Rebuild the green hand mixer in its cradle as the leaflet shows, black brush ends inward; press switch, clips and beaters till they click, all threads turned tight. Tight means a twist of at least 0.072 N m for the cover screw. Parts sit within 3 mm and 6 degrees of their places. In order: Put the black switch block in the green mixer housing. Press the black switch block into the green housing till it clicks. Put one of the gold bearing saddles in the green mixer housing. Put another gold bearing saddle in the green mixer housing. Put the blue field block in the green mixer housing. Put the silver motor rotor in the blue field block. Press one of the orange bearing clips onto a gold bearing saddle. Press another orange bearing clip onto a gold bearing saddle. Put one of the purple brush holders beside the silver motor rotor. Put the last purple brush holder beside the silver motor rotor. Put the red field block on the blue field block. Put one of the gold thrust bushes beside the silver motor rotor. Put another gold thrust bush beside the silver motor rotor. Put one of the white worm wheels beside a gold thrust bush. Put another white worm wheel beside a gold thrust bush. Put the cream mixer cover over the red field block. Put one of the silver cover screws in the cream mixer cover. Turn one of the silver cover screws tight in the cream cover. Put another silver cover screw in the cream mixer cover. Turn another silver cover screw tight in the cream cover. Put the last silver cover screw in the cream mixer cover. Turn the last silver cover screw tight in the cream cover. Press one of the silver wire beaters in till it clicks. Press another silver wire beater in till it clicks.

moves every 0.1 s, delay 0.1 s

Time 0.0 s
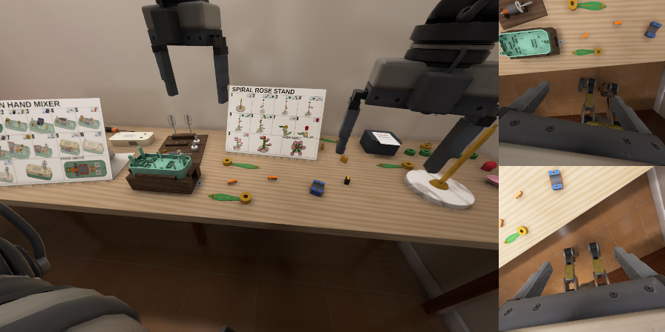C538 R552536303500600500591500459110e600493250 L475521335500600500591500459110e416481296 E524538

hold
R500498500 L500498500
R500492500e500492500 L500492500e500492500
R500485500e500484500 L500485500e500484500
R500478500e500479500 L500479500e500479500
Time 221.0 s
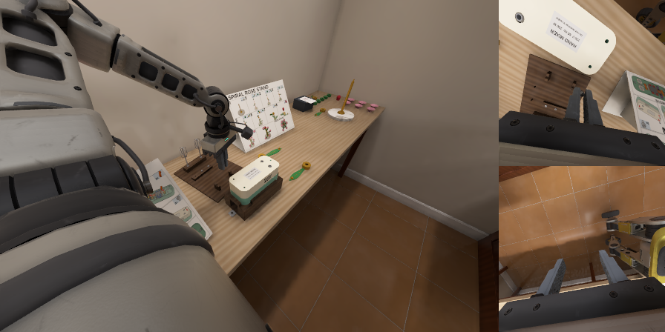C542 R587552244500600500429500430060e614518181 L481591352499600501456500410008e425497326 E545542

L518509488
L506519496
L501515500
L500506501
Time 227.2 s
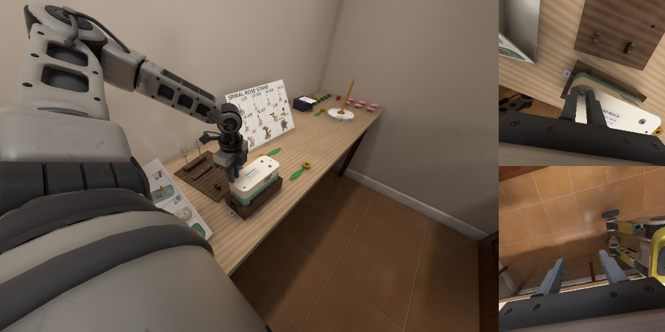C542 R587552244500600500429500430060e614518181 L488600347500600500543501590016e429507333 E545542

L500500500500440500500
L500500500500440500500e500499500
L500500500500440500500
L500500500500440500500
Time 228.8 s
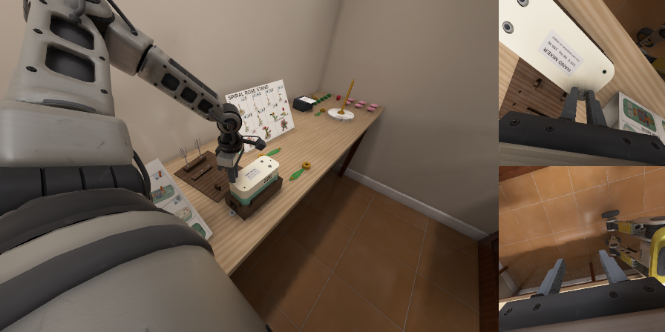C542 R587552244500600500429500430060e614518181 L487601347500600500478500403016e436498332 E545542

L500500500500484500500
L500500500500484500500
L500500499500484500500e508493499
L500500499500485500500e529475496
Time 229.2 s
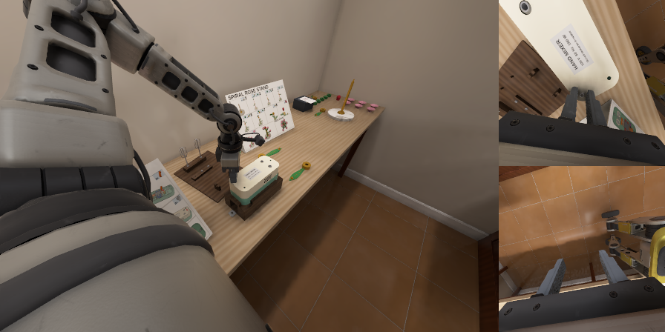C542 R587552244500600500429500430060e614518181 L488601347500600500502500400016e437496332 E545542

L500500500500490500500e532474495
L500499501500496500484
L500500501500500500500
hold
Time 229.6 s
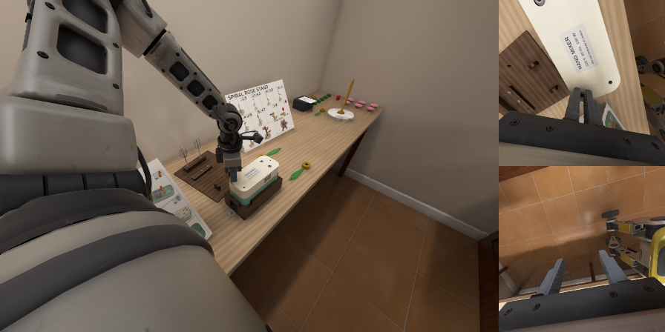C542 R587552244500600500429500430060e614518181 L487600347500600500514500401008e446489331 E545542

hold
L500500500500503500500
L500500500500522500500
L500500500500546500500
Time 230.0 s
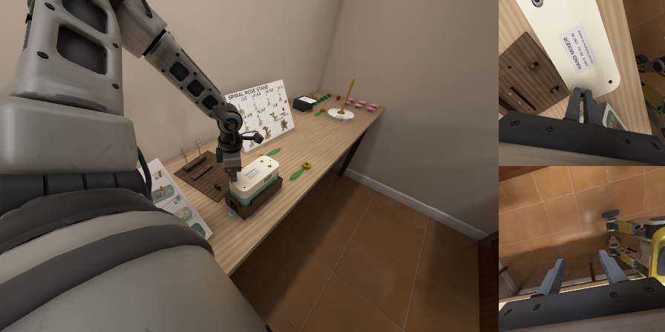C542 R587552244500600500429500430060e614518181 L488600347500600500508500400008e446489331 E545542

L500500500500558500500
L500500500500560500500
L500500500500560500500
L500500500500560500500
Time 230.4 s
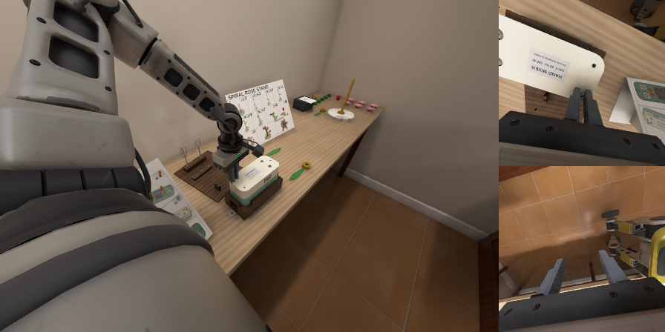C542 R587552244500600500429500430060e614518181 L488600347500600500431500427008e440494332 E545542

L500500501500560500500
L500500501500561500500
L501500501500561500500
L501500500500560500500
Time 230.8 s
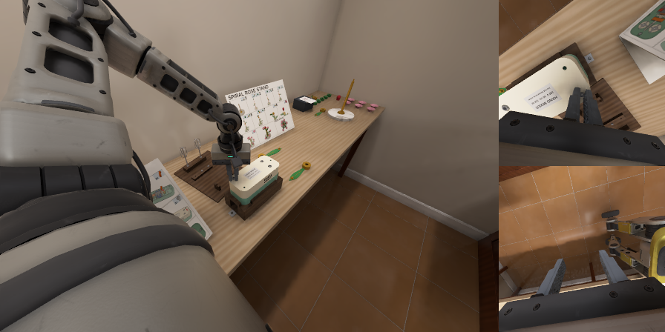C542 R587552244500600500429500430060e614518181 L487600347500600500400500509008e435499332 E545542

L501501500500560499500
L502501500500561499500
L502501500500561500500
L502501500499560500500
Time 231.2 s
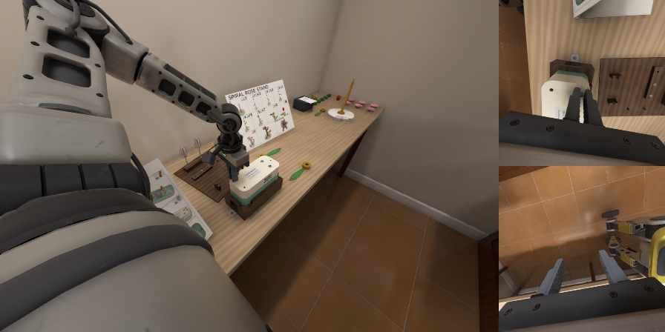C542 R587552244500600500429500430060e614518181 L487600347499600500444499583008e432502332 E545542

L502501500499560499500
L502501500499561499500
L502501500500561499500
L502500499500560499500
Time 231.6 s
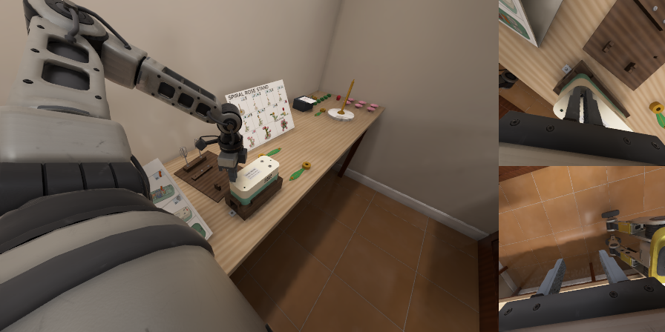C542 R587552244500600500429500430060e614518181 L487600347499600500530500595008e430505333 E545542

L502500499499560499500
L502501499499561499500
L502500499499561500500
L501500499500560500500
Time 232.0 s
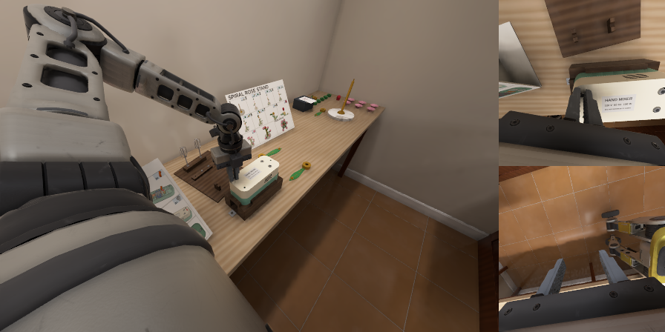C542 R587552244500600500429500430060e614518181 L487601348500600500593500536008e428507332 E545542

L501500499500560499500
L501500499499560500500
L501500499499561500500
L500500499500558500500
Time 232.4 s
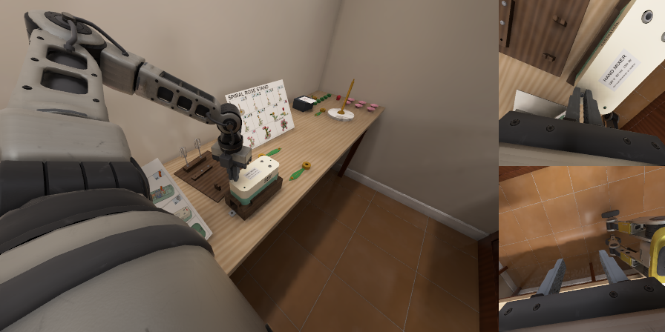C542 R587552244500600500429500430060e614518181 L488601347500600500586500450008e428509332 E545542

L500500499500538500500
L500500499500515500500
hold
hold
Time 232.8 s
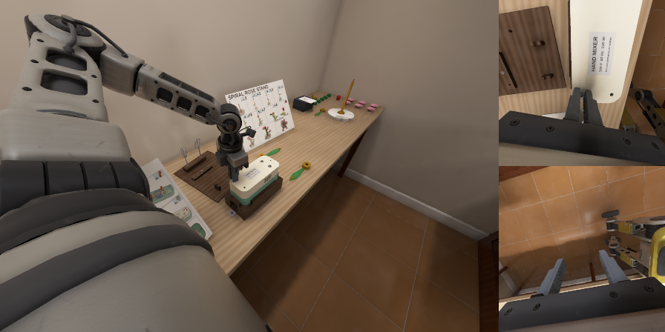C542 R587552244500600500429500430060e614518181 L488601347500600500555500417008e427509332 E545542

L500500499500499500510
L500500499500500500508
L500500500500497500500
L500500501500477500500
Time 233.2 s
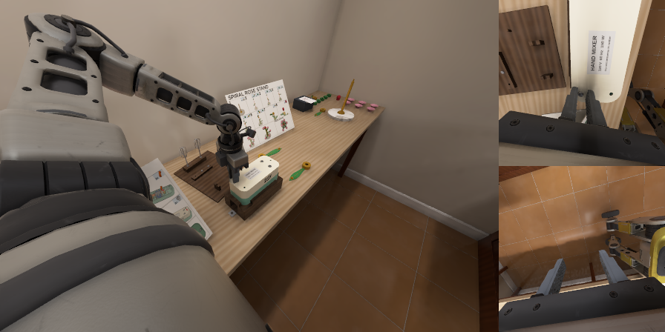C542 R587552244500600500429500430060e614518181 L488601347500600500556500417016e427509333 E545542

L500499501500454500500
L500499500500443500500
L500500500500440500500
L500500500500439500500
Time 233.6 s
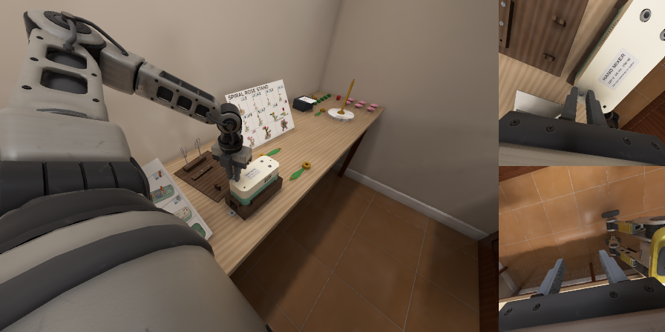C542 R587552244500600500429500430060e614518181 L488600347500600500595500469016e427508332 E545542

L500500500500439500500
L500500500500440500500
L500500500500440500500
L500500500500440500500
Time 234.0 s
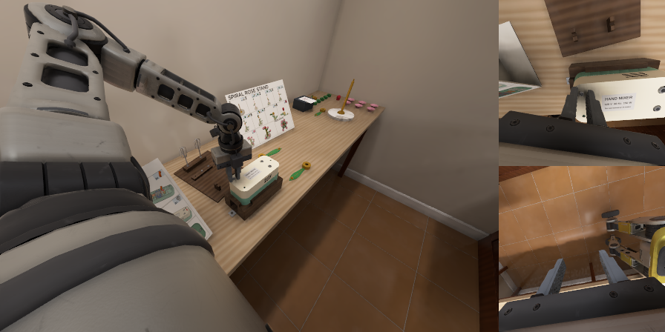C542 R587552244500600500429500430060e614518181 L488600347499600500583500555016e429507333 E545542

L500500500500440500500
L500500500500439500500
L500500500501439500500
L500500500501440500500
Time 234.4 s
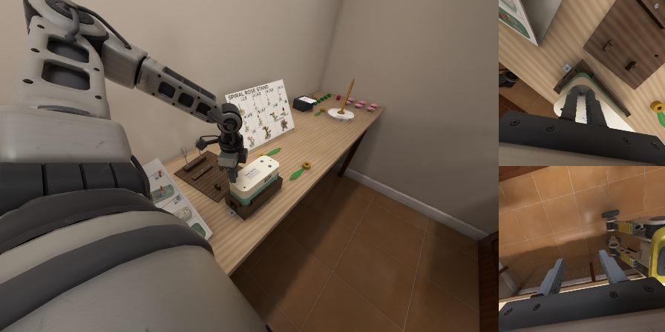C542 R587552244500600500429500430060e614518181 L488600347500600500509500600016e430505333 E545542

L500500500500440500500
L500500500500439500500
L500500500500439500500
L500500500500440500500
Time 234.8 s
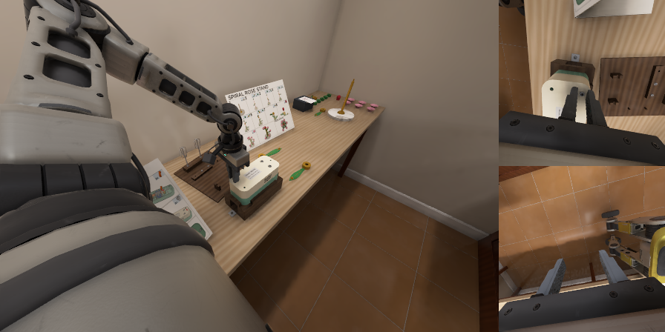C542 R587552244500600500429500430060e614518181 L488600347500600500427500569016e432502332 E545542

L500500500500440500500e508490499
L500500500500440500500
L500500500500440500500
L500500500500439500500
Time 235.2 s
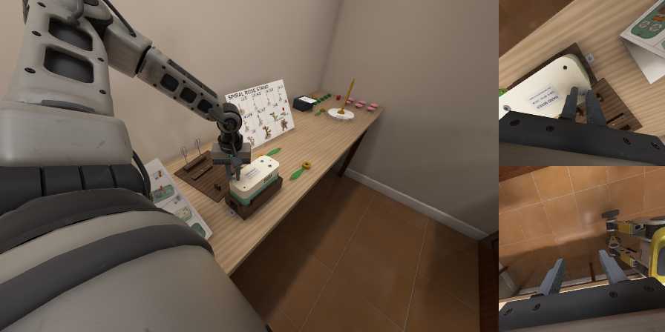C542 R587552244500600500429500430060e614518181 L488600347500600500401500487016e435498332 E545542

L500500500500439500500
L500500499500440500500
L500500500500440500500
L500500500500440500500
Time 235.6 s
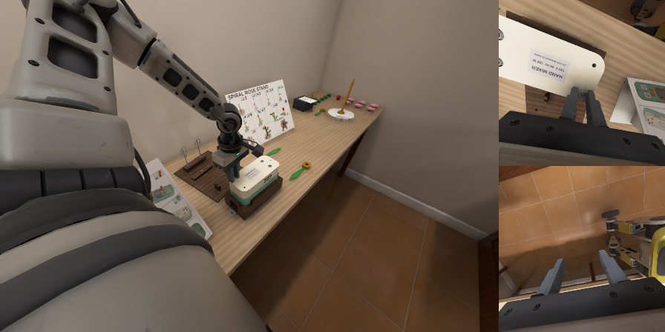C542 R587551244500600500429500430060e614518181 L488600347500600500448500414016e439494331 E545542

L500500500500442500500
L500500500500462500500
L500500500500485500484
hold
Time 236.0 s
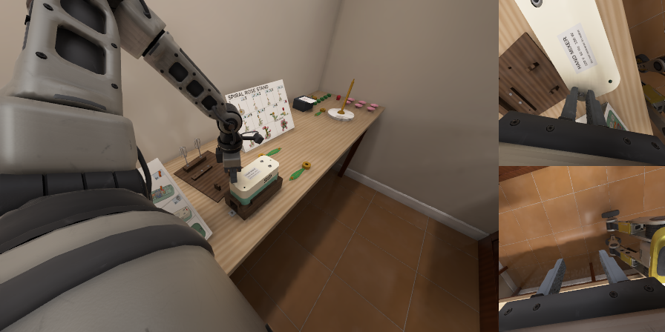C542 R587552244500600500429500430060e614518181 L488600347500600500513500401015e445489331 E545542

hold
hold
L500500500500503500500
L500500500500523500500
L500500500500546500500
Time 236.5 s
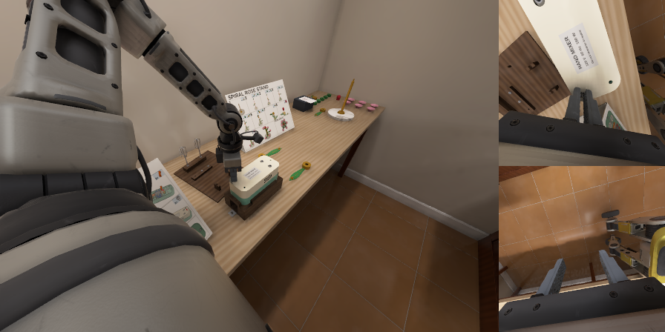C542 R587552244500600500429500430060e614518181 L488600347500600500512500401008e445489331 E545542

L500500500500558500500
L500500500500560500500
L500500500500560500500
L500500500500560500500
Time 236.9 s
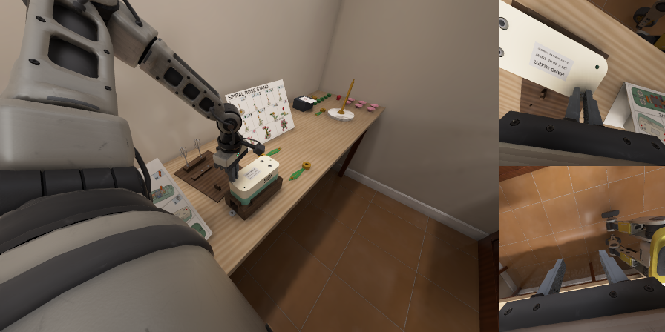C542 R587551244500600500429500430060e614518181 L488600347500600500440500420008e439494331 E545542

L500500500500560500500
L500500501500560500500
L501500501500561500500
L501500501500561500500
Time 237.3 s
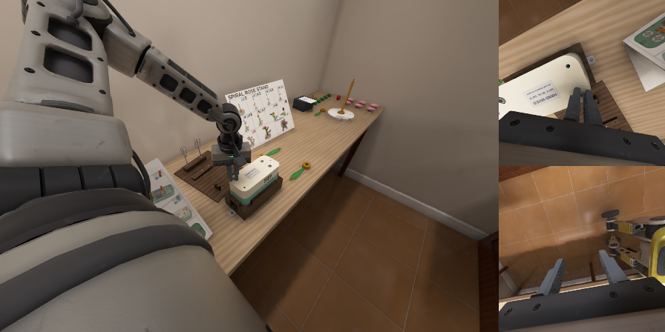C542 R587551244500600500429500430060e614518181 L487600347500600500400500497008e434499332 E545542

L501500500500560500500
L501500500500560500500
L501500500500561499500
L502500500500561499500
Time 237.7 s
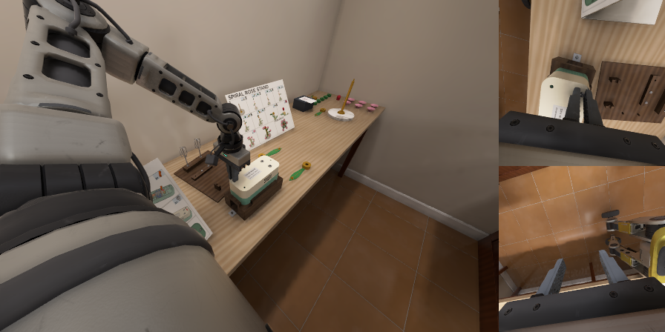C542 R587551244500600500429500430060e614518181 L487600347499600500435500576008e432502332 E545542

L502500500500560499500
L502500500500560499500
L502500500500561500500
L502500500500561500500
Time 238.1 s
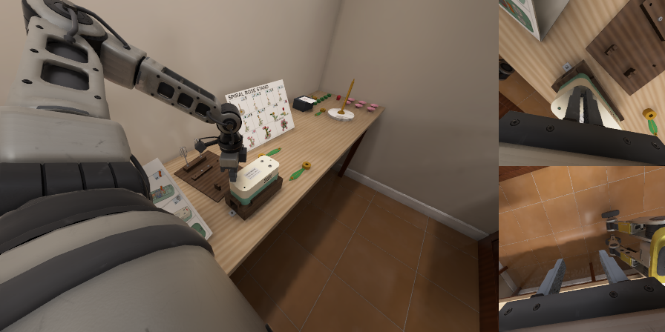C542 R587551244500600500429500430060e614518181 L487600347499600500519500598008e429505332 E545542

L502500499499560499500
L501500499499560499500
L501500499499561499500
L501500499500561500500
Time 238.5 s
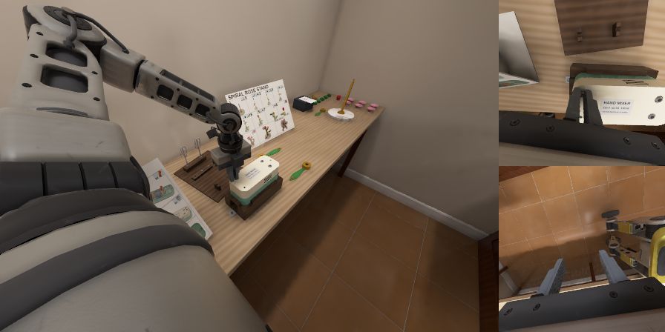C542 R587551244500600500429500430060e614518181 L487600347500600500588500547008e428507332 E545542

L501500499500560500500
L501500499500560500500
L501500499499561500500
L500500499499558500500
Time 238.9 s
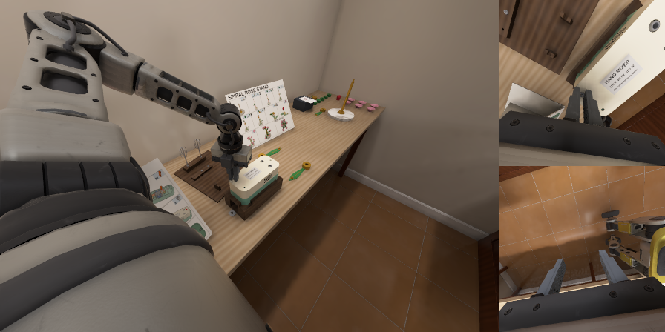C542 R587551244500600500429500430060e614518181 L488600347500600501592500460008e427509332 E545542

L500500499500538500500
L500500499500515500500
hold
hold
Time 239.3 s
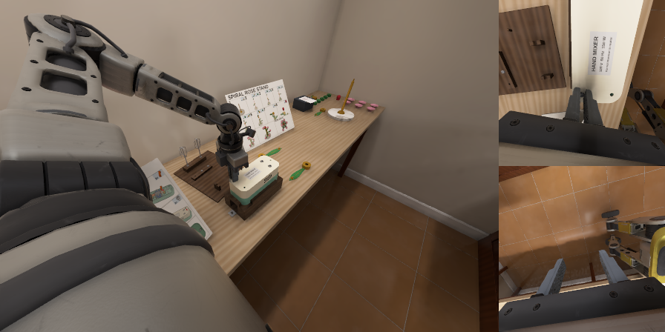C542 R587551244500600500429500430060e614518181 L488600347500600500556500417008e427509332 E545542

L500500499500500500510
L500500499500500500508
L500500500
hold
